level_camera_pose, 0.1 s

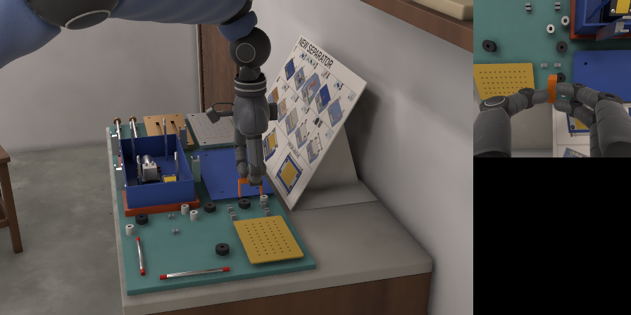R 19 563 1159, 1 100 0, -13 0 99, 8, tips 0 -17 160, 15 14 160, -15 14 160. Base. Camera 650, -1 41 91, 100 2 0
R505641540501600500487500599008t500500500i500500500m500500500 B500500500

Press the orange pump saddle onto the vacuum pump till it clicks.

R496633547500600499485501599000t500519486i500484491m500485491
